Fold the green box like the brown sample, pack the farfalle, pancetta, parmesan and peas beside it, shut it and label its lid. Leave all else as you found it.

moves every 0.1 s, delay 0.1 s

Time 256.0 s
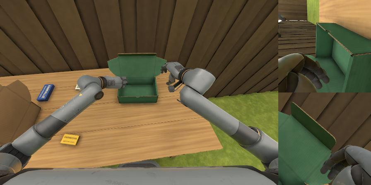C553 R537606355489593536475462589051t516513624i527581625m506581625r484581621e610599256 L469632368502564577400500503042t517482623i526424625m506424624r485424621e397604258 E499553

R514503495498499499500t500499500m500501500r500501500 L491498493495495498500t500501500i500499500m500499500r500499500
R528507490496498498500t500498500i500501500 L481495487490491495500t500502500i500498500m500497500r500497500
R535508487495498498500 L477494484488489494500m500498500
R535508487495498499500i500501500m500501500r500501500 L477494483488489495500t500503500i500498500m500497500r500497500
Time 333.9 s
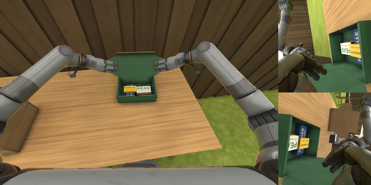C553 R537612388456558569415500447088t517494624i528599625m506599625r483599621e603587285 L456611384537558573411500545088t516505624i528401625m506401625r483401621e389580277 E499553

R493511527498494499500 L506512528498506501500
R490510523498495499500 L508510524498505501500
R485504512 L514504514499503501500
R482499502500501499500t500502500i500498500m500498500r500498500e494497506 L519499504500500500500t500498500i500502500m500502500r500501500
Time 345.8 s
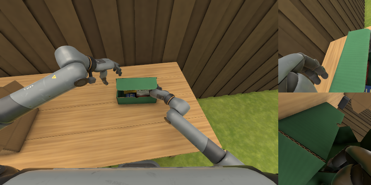C553 R525633365496509600400500496000t518543621i524557624m506556624r487554621e593616241 L470603351503599510438510422067t517495624i527411625m506411625r484411621e385579271 E499553

Rr500497499 L522498505491484503500t500503500i500497500m500497500r500497500
L522499505491485502500
L522499505490485502500t500503500i500497500m500497500r500497500
Rt504519491r500499500 L522499505490485502500r500498500
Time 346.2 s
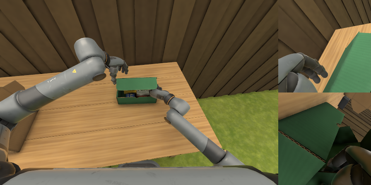C553 R525633365496509600400500496000t518543621i524557624m506556624r487554621e593616241 L479602353499600495458495409073t517498624i528408625m506408625r483408621e396581286 E499553

L522499505490485503500t500503500i500497500m500497500r500497500
L522499505490484503500
L521499506490484502500t500503500i500498500m500497500r500497500
Rr500500499 L520500506490485502500
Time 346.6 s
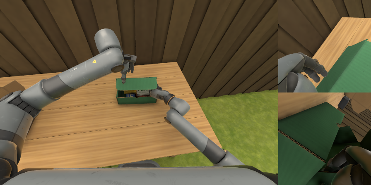C553 R525633365496509600400500496000t518543621i524557624m506556624r487554622e593616241 L488602354498598482478482404079t517501624i528406625m506406625r483405621e410580297 E499553

L519501505491485503500t500503500i500498500m500498500r500498500
L517503505492486503500
L514506505493488502500m500499500
L509512504495493501500
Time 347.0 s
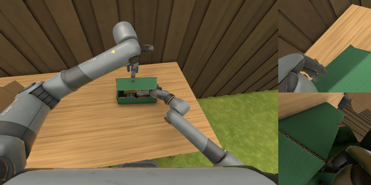C553 R525633365496509600400500496000t518543621i524557624m506556624r487555621e593616241 L496602356500595468500468405084t516504624i528404625m506404625r483403621e421579304 E499553

L505517503
L502520503
L500520503
L499513502
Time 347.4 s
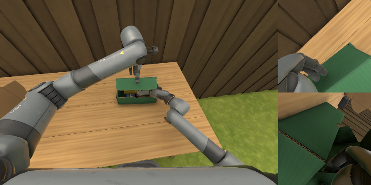C553 R525633365496509600400500496000t518543621i524557624m506556624r487555621e593616241 L498610357501594465504465406084t517504624i528403625m506403625r483403621e423581303 E499553

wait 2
Rt505519491i499483492r500500501
Rt504515494i499487495
Rt501505498i500496498m500499499r500500499
Rt500499500i500501500m500501500r500500499
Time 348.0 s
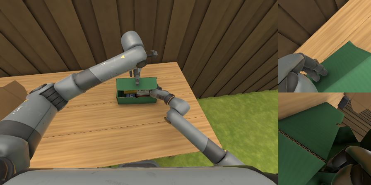C553 R525633365496509600400500496000t518542621i524557624m506556624r487555621e593616241 L498612357501594466504466406084t517504624i528403625m506403625r483403621e423582303 E499553

Rt500499500i500501500m500502500r500502499
Rt500499500i500502500m500502500r500503500
Rt500499500i500502500m500503500r500503500
Rm500502500 L500500500
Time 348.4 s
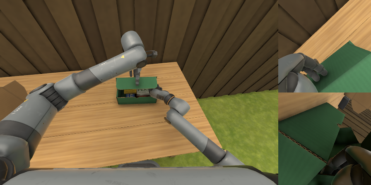C553 R525634365496509599400500496003t518539622i525559624m506559624r486557621e593616241 L498612357501594466504466406084t517504624i528403625m506403625r483403621e423582303 E499553

Rt501500499i500499500
Rt501499499i500501500m500502500r500502500
Rt500494500i500504500m500504500r499507500 Li500500499
Rt499491502m500504501
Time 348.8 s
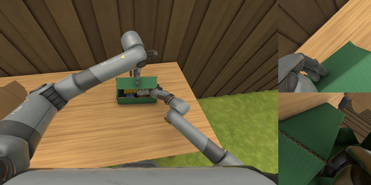C553 R525633365496509599400500496012t518534622i525562624m506562624r486562621e593616241 L498612358501594466504466406084t517504624i528404625m506403625r483403621e423582303 E499553

Rt499491502i500504501m500503501
R500500497t499493502
R502500484t500498500m500501500
R503499470t500501500m500501500r500501500 Li500500501
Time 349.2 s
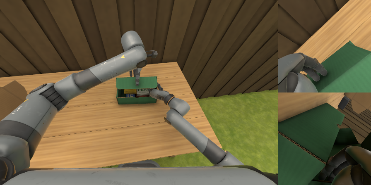C553 R525634362496510599400500496022t517526624i525565625m506564625r486565621e593616238 L498612357501594466504466406085t517504624i528403624m506403625r483403621e423582303 E499553

R504499462501500500500
R504499461t500501500i500501500m500501500
R506500464500500500500m500501500
R510499469498500500500t500498500i500503500m500503500r500502500
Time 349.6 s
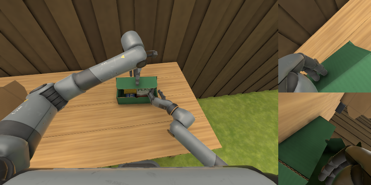C553 R527633346495509599400500495021t517528623i525566625m506565625r486566621e595613223 L498612358501594466504466406085t517504624i528403625m506402625r483403621e423582303 E499553

R523496479495500500500t500496500i500504500m500504500r500504500 Li500501500
R537493489491500500500t500497500i500502500m500502500r500502500
R545492495489500500500t500494500i501506500m500506500r499506500 Lm500501500
R543492496490500499500
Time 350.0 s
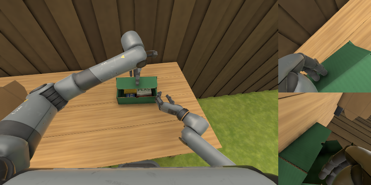C553 R541631339495521598400500495029t517524624i526569625m506569625r485570621e609600219 L498612358501594466504466406085t517504624i528403625m506402625r483403621e423582303 E499553

R526494498494500499500i500504500m500504500
R508498499498501500500
hold
hold
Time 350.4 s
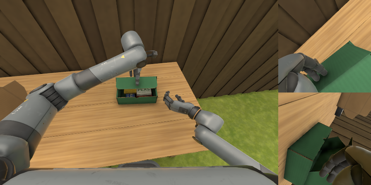C553 R548630339496526596400500496036t517521623i526573625m506573625r485574621e614593219 L498612358501594466504466406085t517504624i528403625m506403625r483403621e423582303 E499553

Lm500501500
hold
R501499504497501502500t500498500i500501500m500501500r500501500
R501497511491503506500 Li500501499
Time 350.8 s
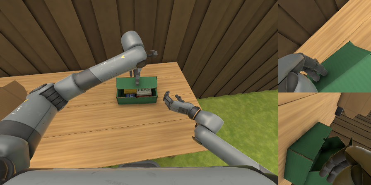C553 R548630340496529596400497497037t517520623i526574625m506574625r485574621e614593219 L498612358501594466504466406085t517504624i528403625m506403624r483403621e423582303 E499553

R502496516486504509500t500497500i500502500m500502500r500502500
R503496518484504509500m500502500
R503496518485504509500t500498500i500503500m500503500r500503500e507496523
R502496517485505509500t500498500e505497522 Li500499501
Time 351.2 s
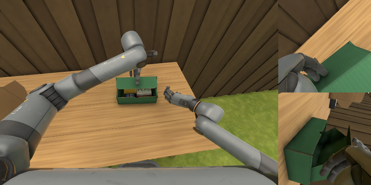C553 R549629347497547588401485504042t517518623i526576625m506576625r485576621e618591229 L498612357501594466504466406084t517504624i528404624m506403624r483403621e423582303 E499553

R502496517485505509500t500497500i500503500m500503500r500503500e505495523
R503497518485505510500t500498500e506492525
R502498519485505510500t500497500i500502500m500502500r500502500e505492526
R502499519484504509500t500498500e504491527
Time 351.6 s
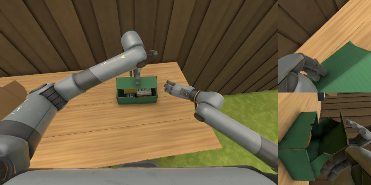C553 R550628354495565576405473517047t517515623i526578625m506579625r485579621e620589239 L498612358501594466504466406085t517504624i528403625m506403624r483403621e423582303 E499553

R501499519485504509500t500497500i500502500m500502500r500502500e503491527
R500500519485504509500i500502500r500502500
R499502521484506508500t500496500i500505500m500505500r500505500
R498504524484507504500m500504500
